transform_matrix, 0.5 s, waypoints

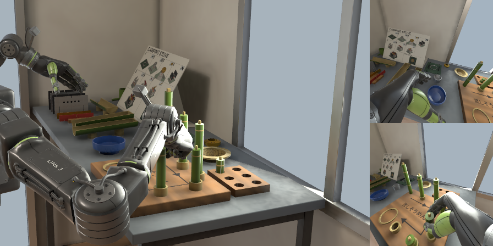R 424 -249 142, 6 64 -77, 100 0 8, 18, tips 15 28 125, 21 61 126, 4 61 126, -10 40 66, -21 39 59. L 449 249 217, 17 -68 -71, -97 -25 1, 96, tips 15 12 123, 21 -106 124, 4 -106 125, -13 -107 122, -28 -104 102. Base. Camera -388 -1268 582, 63 73 -27, 76 -65 2
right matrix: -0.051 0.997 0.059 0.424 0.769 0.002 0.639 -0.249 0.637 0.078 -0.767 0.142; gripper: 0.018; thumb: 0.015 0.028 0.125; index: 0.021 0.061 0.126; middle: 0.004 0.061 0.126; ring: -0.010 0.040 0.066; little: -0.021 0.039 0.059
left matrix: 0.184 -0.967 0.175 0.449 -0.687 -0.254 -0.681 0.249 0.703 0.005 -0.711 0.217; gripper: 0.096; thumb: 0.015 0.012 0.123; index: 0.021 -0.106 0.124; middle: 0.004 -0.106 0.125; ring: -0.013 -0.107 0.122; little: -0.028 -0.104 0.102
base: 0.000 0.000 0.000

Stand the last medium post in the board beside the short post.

right matrix: -0.051 0.997 0.059 0.424 0.769 0.002 0.639 -0.249 0.637 0.078 -0.767 0.135; gripper: 0.003; thumb: 0.014 0.037 0.121; index: 0.021 0.058 0.124; middle: 0.005 0.057 0.123; little: -0.022 0.039 0.059
left matrix: 0.185 -0.967 0.174 0.449 -0.686 -0.254 -0.681 0.249 0.703 0.006 -0.711 0.217
